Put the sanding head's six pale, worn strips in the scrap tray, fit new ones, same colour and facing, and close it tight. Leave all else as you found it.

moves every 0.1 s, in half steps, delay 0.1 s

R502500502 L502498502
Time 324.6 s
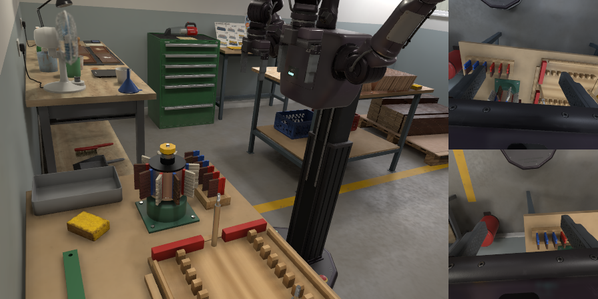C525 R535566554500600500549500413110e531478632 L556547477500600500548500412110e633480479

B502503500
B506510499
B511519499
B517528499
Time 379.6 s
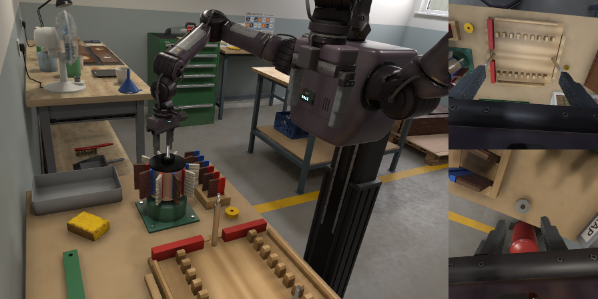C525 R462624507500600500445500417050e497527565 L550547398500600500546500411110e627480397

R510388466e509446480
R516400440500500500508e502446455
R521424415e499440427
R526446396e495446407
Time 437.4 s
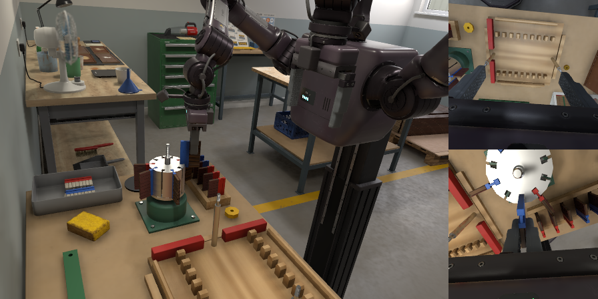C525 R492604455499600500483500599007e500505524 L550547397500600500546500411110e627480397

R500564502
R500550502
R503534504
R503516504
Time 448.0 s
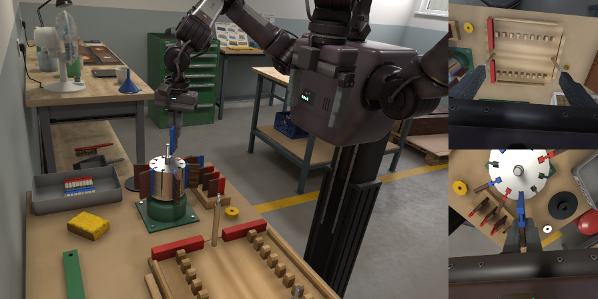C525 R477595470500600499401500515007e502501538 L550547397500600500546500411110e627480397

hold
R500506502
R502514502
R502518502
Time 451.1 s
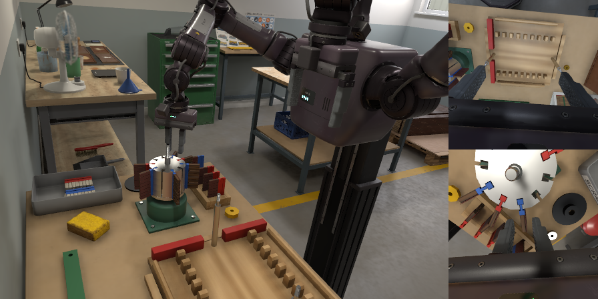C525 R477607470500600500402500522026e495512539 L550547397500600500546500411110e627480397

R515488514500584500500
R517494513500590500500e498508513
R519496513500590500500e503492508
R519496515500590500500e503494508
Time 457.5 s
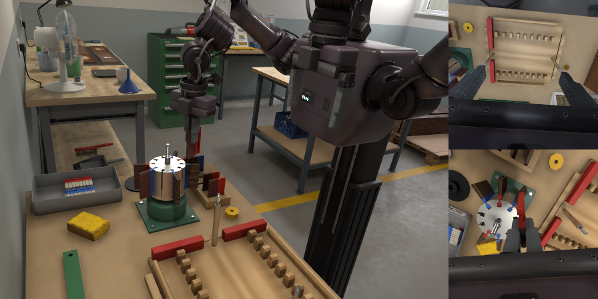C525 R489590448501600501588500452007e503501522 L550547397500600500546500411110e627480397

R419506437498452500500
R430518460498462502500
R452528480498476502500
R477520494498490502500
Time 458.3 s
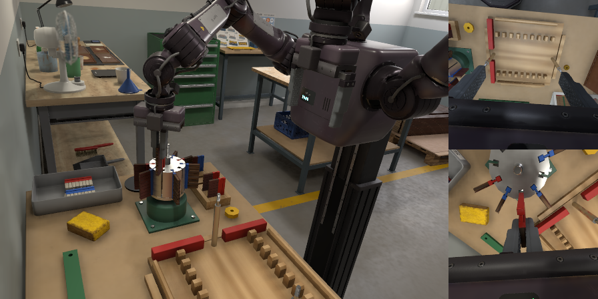C525 R472595434500600500599500486007e507507501 L550547397500600500546500411110e627480397

R501506504
R499514506
R501518506
R503520506
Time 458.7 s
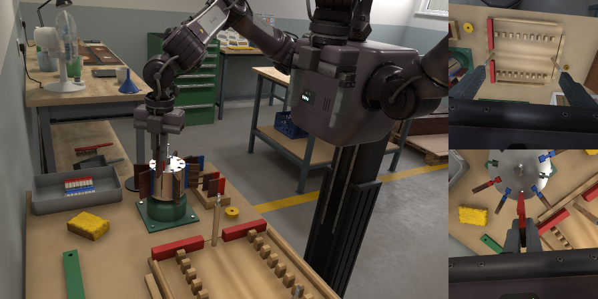C525 R472597434500600501599500486007e507508501 L550547397500600500546500411110e627480397

R503536504
R501554504
R501564504
R501564504
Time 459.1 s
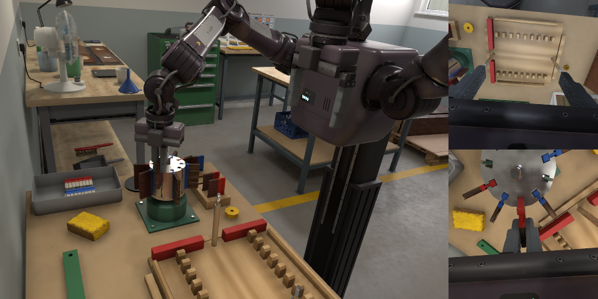C525 R472607434500600501599500486007e504513501 L550547397500600500546500411110e627480397

R501550504
R501534504e489534496
R503516504
hold
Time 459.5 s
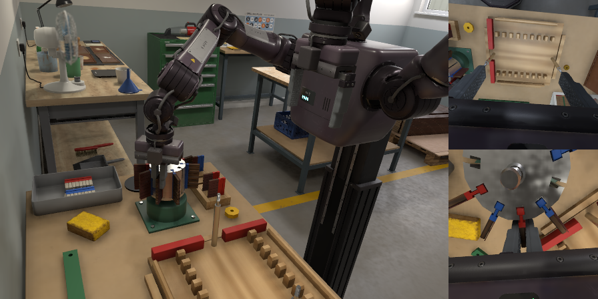C525 R472618434500600500599500486007e501521500 L550547397500600500546500411110e627480397

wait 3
R501498504
R501498506
hold
hold
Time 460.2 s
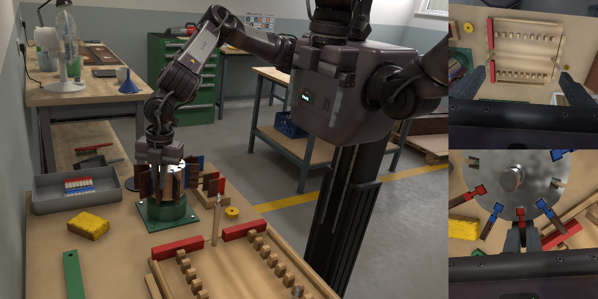C525 R472618435500600500599500486007e501521500 L550547397500600500546500411110e627480397

R501498504500500500519
hold
hold
hold
hold
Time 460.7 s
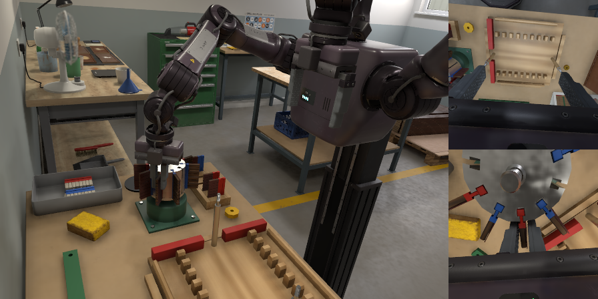C525 R472617435500600500599500486026e501521500 L550547397500600500546500411110e627480397

hold
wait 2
R503460504
R505420507
R524410518500508500500
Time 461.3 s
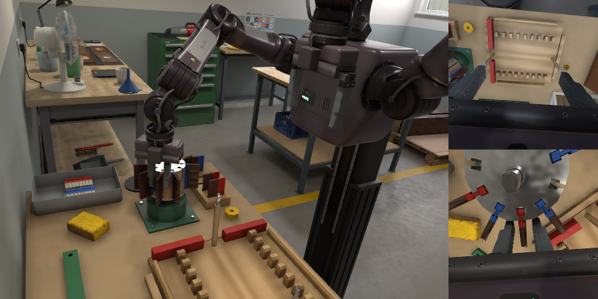C525 R472614435500600500599500486026e502519501 L550547397500600500546500411110e627480397

R544422529500516498503
R540452531500516500500
R534484528500514500500
R536500532500518498500e491494530
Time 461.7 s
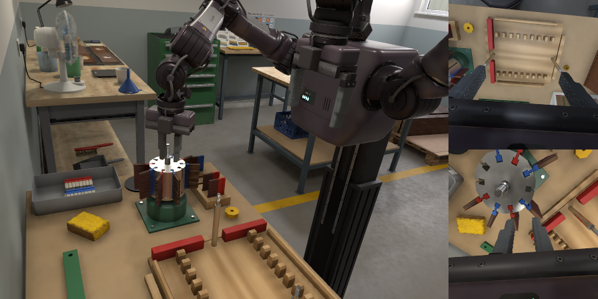C525 R479598439499600500597500477026e502510509 L550547397500600500546500411110e627480397

R542504543500524498503
R547504571500532500500
R545504600500540500500
R525504617500542500500e492492603
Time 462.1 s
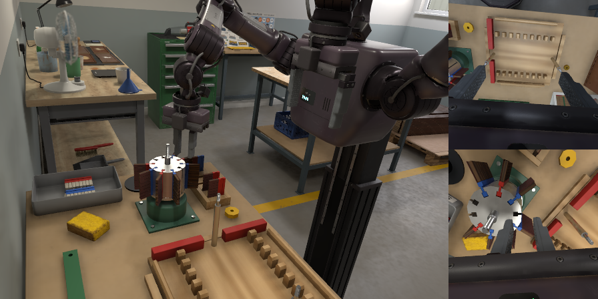C525 R489599452500600500590500456029e497509528 L550548397500600500546500411110e627480397

R508504621500542500500e505486603
R500504620500542498500e507502606
R495508619502540498500
R495518617502538500500
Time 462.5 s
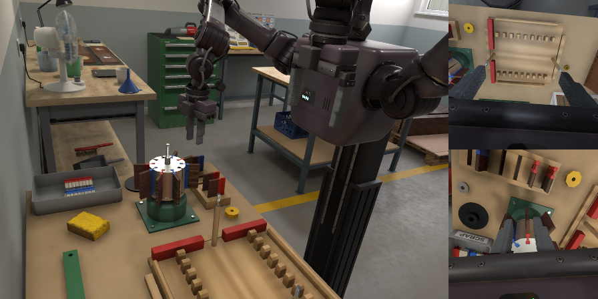C525 R491600475500600499573500432029e498508547 L550547398500600500546500411110e627480397

R496532611500538500500
R498558592500532500500
R500582569502522500500
R501584538502512500500
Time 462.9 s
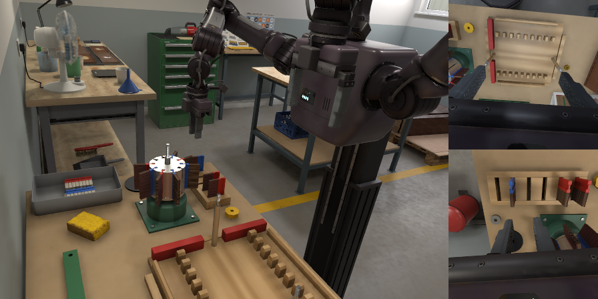C525 R490611501500600499550499413029e502521571 L550547398500600500546500411110e627480397

R500570512
R500538502
R502510500
hold
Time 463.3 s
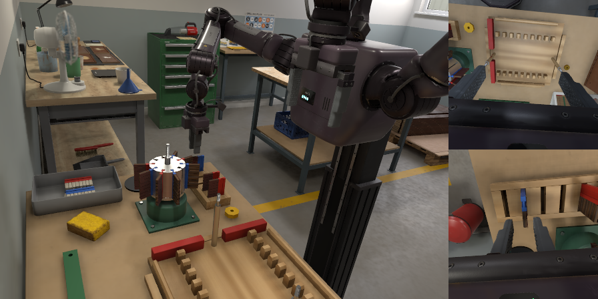C525 R489623504500600500547500412029e500525571 L549547397500600500546500411110e627480397

hold
hold
hold
R502498498
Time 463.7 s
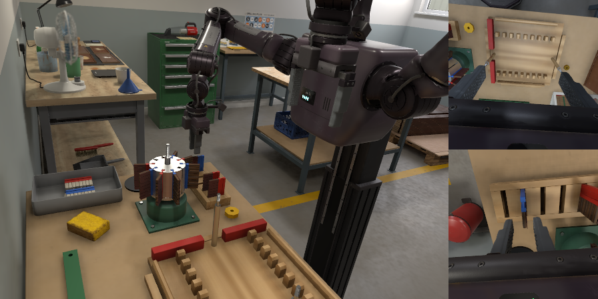C525 R489623504500600500547500412029e500525571 L550547398500600500546500411110e627480397

R501498496
hold
hold
hold
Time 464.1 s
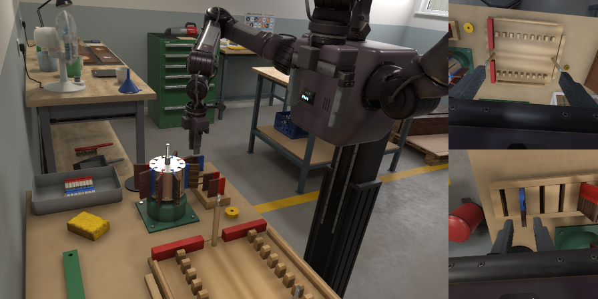C525 R489623503500600500547500412029e500525570 L550547397500600500546500411110e627480397

R502526502500502500500e491522496
R502554500e486534490
R502562500e486542490
R502554500e488540492
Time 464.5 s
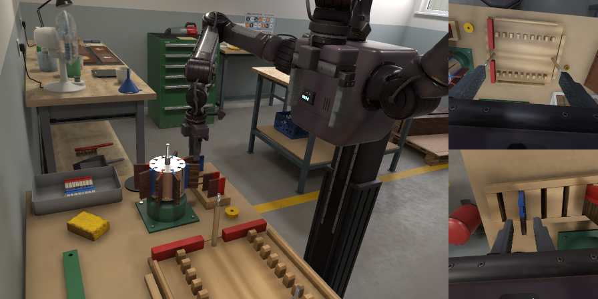C525 R489633503500600500546500411029e498531569 L550547398500600500546500411110e627480397

R502530502
hold
hold
R502498500500500500471
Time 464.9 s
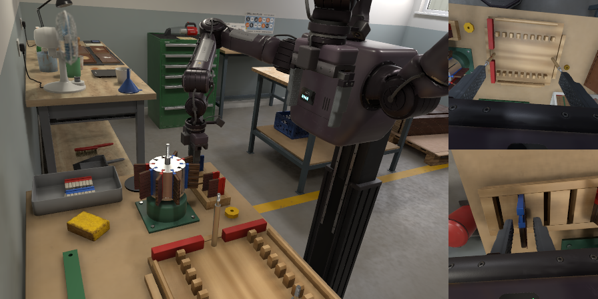C525 R489637503500600500546500411029e497534569 L550547398500600500546500411110e627480397

hold
hold
hold
hold
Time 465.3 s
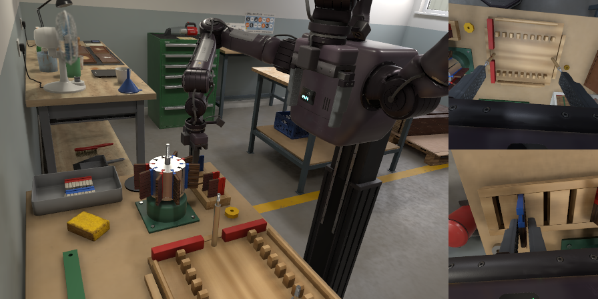C525 R489637503500600500546500411007e497534569 L550547398500600500546500411110e627480397

hold
R502496502
R502478502
R502458500
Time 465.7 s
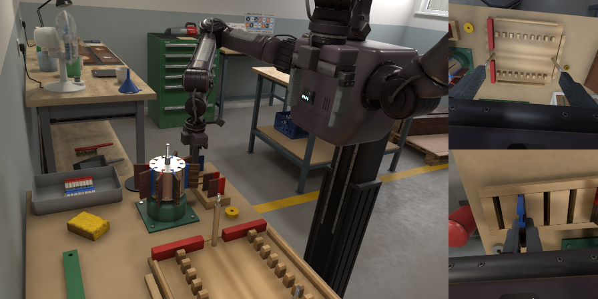C525 R489636503500600500546500411007e497534569 L550547398500600500546500411110e627480397

R504454501
R502460502
R502476502500500500500
hold
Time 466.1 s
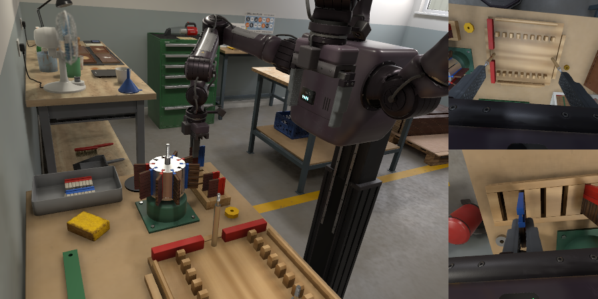C525 R489627503500600500546500411007e499531571 L550547398500600500546500411110e627480397

hold
hold
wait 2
R504498499
hold
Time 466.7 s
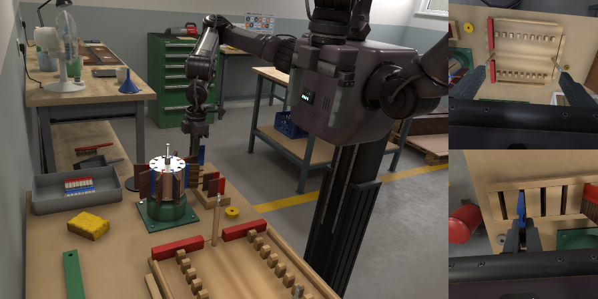C525 R489627503500600500546500411007e499531571 L550547398500600500546500411110e627480397

hold
hold
R502460502
R502420500500496500500
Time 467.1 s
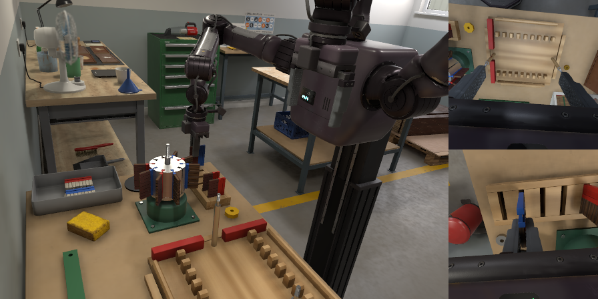C525 R489623503500600500546500411007e500530572 L549547397500600500546500411110e627480397

R499404494500478500500e512452500
R496406489500458500500e516426487
R489426482500436500500e512430475
R486452478502420500500e501454471
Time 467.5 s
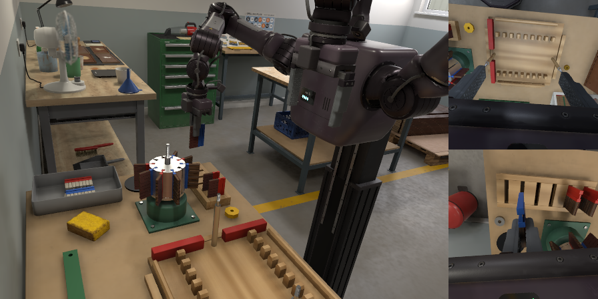C525 R488605502500600499566499425007e503521572 L550547398500600500546500411110e627480397

R484470477502416500500e494472469
R483478475500414500500e495478470
R485482476498414500500e497480472
R486486478498414502500e497480472
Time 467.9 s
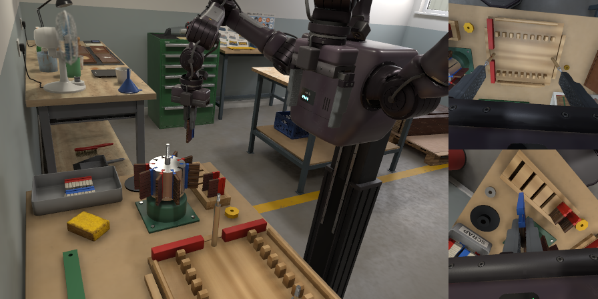C525 R484599495501600500599499488007e502512565 L549547397500600500546500411110e627480397

R486488478500414502500e496482468
R485488476500414500500e496482466
R484490477500414500500e498482468
R484490477498414500500e498482468
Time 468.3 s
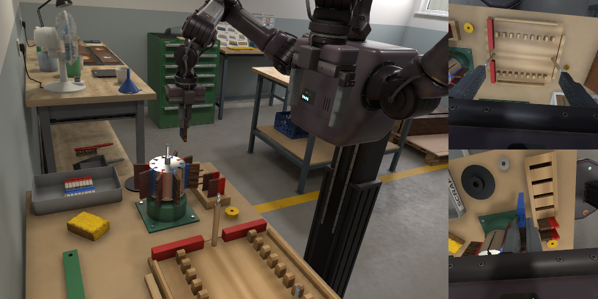C525 R480596490500600500585500552007e502507559 L550547397500600500546500411110e627480397

R485490476498414500500
R485488476500414502500
R485490476500414502500
R485488476498414500500
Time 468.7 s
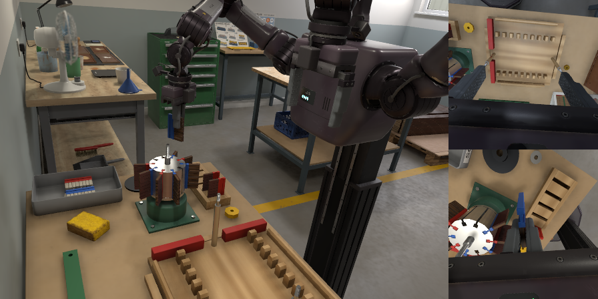C525 R476594484500600500534500594007e502504552 L550547397500600500546500411110e627480397

R486488478498414500500
R484490479500414500500
R484490477500414502500
R485490476498414500500e498498468
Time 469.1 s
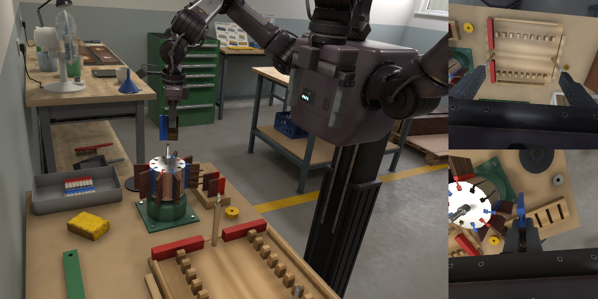C525 R472592479500600500469500595007e503500545 L550547397500600500546500411110e627480397

R486490478500414500500e498498468
R486490478500414500500e500496465
R484488479498412500500e498498466
R486490478498412500500e496504468
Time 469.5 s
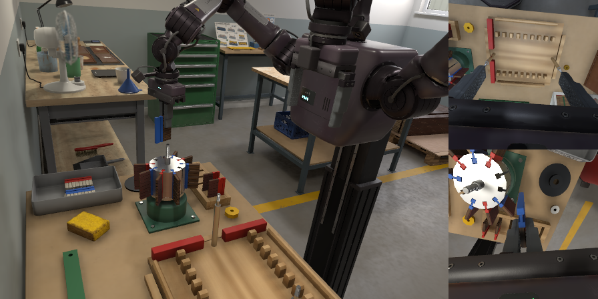C525 R468590474501600500416501555007e503500539 L550547397500600500546500411110e627480397

R485490476498414502500e500500465
R486490478500414502500e499502464
R484488479500414500500e499502464
R484490479500414500500e497506464
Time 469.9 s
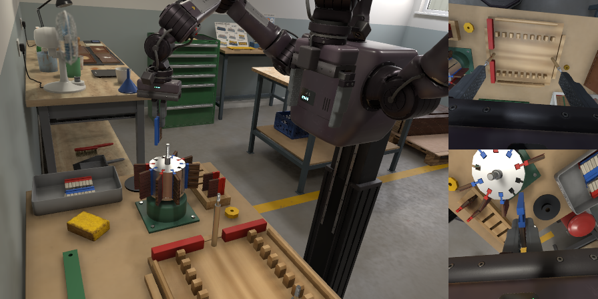C525 R464588468500600500400500491007e503500532 L550547397500600500546500411110e627480397

R484494477498414500500e499504464
R485498476498414500500e499506462
R486504478500414500500e501508461
R486514480500418500500
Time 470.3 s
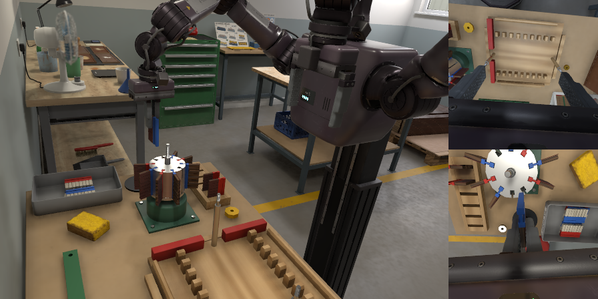C525 R460588463501600500427500431007e503501525 L550547397500600500546500411110e627480397

R489530484500436500500
R494542491498458502500
R498530498498480502500
R500510502
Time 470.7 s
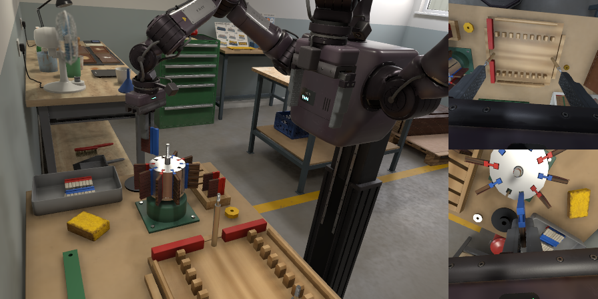C525 R458595460500600500455500411007e503502521 L550547397500600500546500411110e627480397

R503500504
R503498504500500500500
hold
R502500502
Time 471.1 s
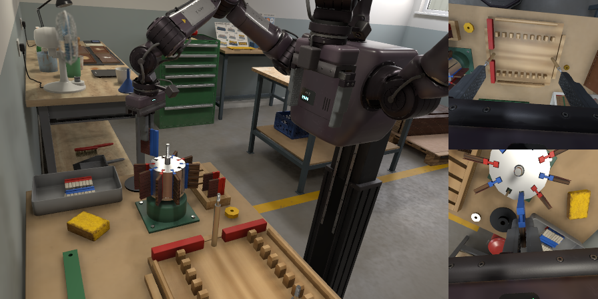C525 R458595460500600500455500410007e502503521 L550547397500600500546500411110e627480397

R502506502500500498500
R502512502
R500516502
R500522502
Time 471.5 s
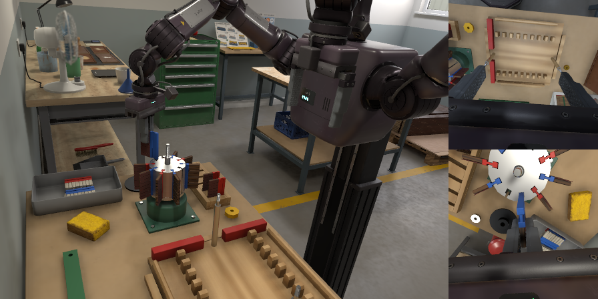C525 R458597460501600500456500410007e502504520 L550547397500600500546500411110e627480397

R502538502
R502554502
R503562504
R502562502
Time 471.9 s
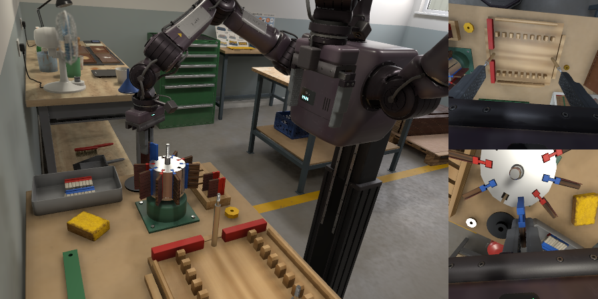C525 R458607460501600500456500410007e499508520 L550547397500600500546500411110e627480397

R502550502
R502534502
R503516504
hold
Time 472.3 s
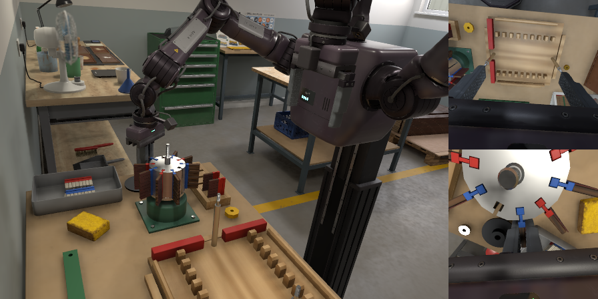C525 R458618460501600500456500410007e497514518 L550547397500600500546500411110e627480397

R502498502
hold
R502498502500500500519
hold
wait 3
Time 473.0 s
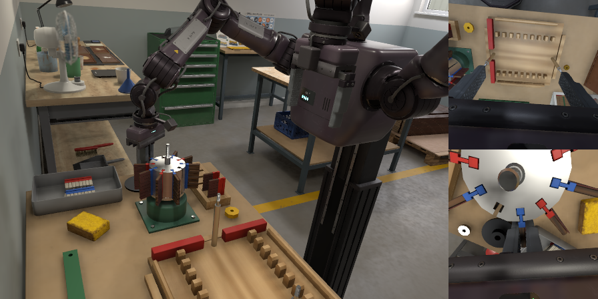C525 R458618460501600500456500410009e497514518 L550547397500600500546500411110e627480397

hold
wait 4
R501500504
hold
R501498504
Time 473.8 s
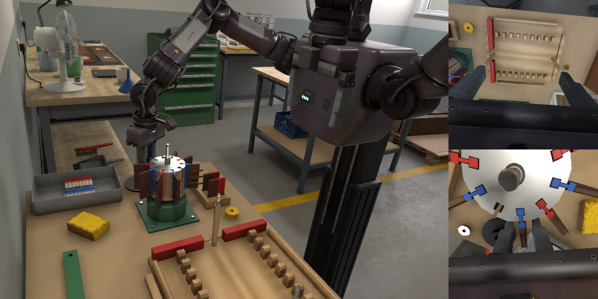C525 R458618460501600500456500410026e497514519 L550547397500600500546500411110e627480397

hold
hold
R502458502
R507416503500504500500
R524410510500530500500
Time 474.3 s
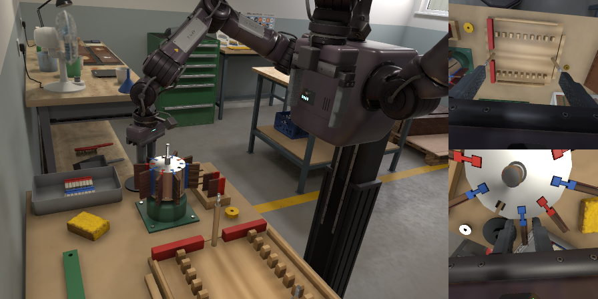C525 R458611460501600500455500411026e499509520 L549547397500600500546500411110e627480397

R546426518500560500503e500484543
R557456524502578500500e489506551
R562488527502588500500e488512547
R564504527500590500500
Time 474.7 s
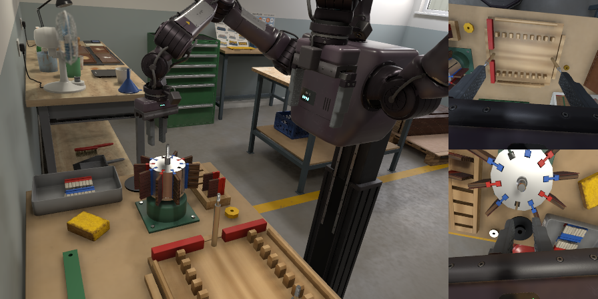C525 R468598464500600500419500441026e498508532 L550547397500600500546500411110e627480397

R566504527500590500500
R568504526500592500500e494514536
R567504524500592500500e503498526
R565504525500592498500e502498524
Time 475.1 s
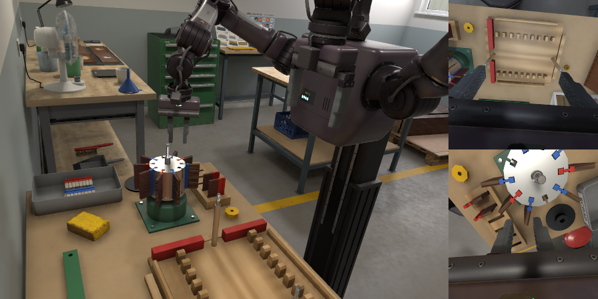C525 R483600469499600500400499508029e497509541 L550547397500600500546500411110e627480397

R566506527500592498500e506494521
R566510527502592500500e503498518
R562520525502588500500e496512513
R550554519500570500500
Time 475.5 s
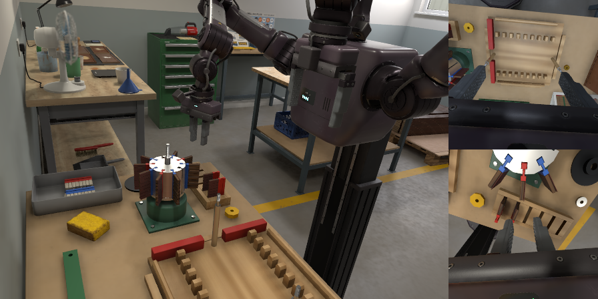C525 R497602475500600500429500570029e497510546 L550547397500600500546500411110e627480397

R533586512500548500500
R518592507500524498500
R507576503
R502542502
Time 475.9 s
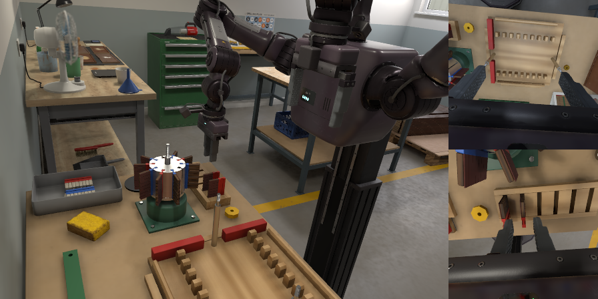C525 R503619477500600500454500589029e493520543 L550547397500600500546500411110e627480397

R502512502
hold
hold
R500526500
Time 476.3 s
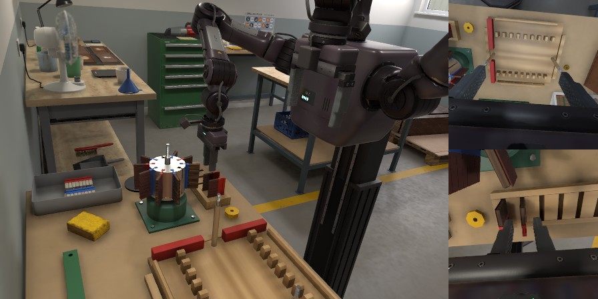C525 R503623477500600500454500589029e492521543 L550547397500600500546500411110e627480397

R498554500
R500560500
R502552500
R502530502
